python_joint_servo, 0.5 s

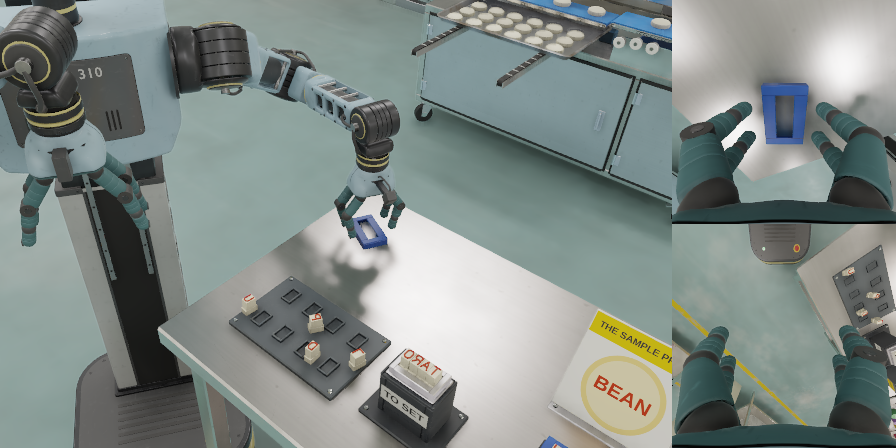R joints 112 10 -83 85 111 -102 -12, 411 27 316, 0 0 -100, 0 100 0, 112, tips 19 -66 131, 19 66 131, -19 66 131, -19 -66 131. L joints -57 26 59 134 -121 100 -99, 169 480 32, 0 0 -100, 9 -100 0, 66, tips 19 41 131, 19 -41 131, -19 -41 131, -19 41 131. Torso joints 727. Base. Camera 1083 154 813, -75 21 -63, 26 96 2
right.servo_j([1.957, 0.180, -1.447, 1.478, 1.940, -1.787, -0.207])
right.gripper.move(0.112)
right.move_thumb(0.019, -0.066, 0.131)
right.move_index(0.019, 0.066, 0.131)
right.move_middle(-0.019, 0.066, 0.131)
right.move_ring(-0.019, -0.066, 0.131)
left.servo_j([-0.997, 0.458, 1.032, 2.335, -2.110, 1.742, -1.732])
left.gripper.move(0.066)
left.move_thumb(0.019, 0.041, 0.131)
left.move_index(0.019, -0.041, 0.131)
left.move_middle(-0.019, -0.041, 0.131)
left.move_ring(-0.019, 0.041, 0.131)
torso.move(0.727)
base.move(0.000, 0.000, 0.000)

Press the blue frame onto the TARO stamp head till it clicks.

right.servo_j([1.957, 0.178, -1.448, 1.476, 1.940, -1.788, -0.208])
left.servo_j([-0.998, 0.454, 0.979, 2.306, -2.147, 1.696, -1.734])
left.gripper.move(0.032)
left.move_thumb(0.019, 0.022, 0.129)
left.move_index(0.019, -0.017, 0.128)
left.move_middle(-0.019, -0.017, 0.128)
left.move_ring(-0.019, 0.017, 0.128)
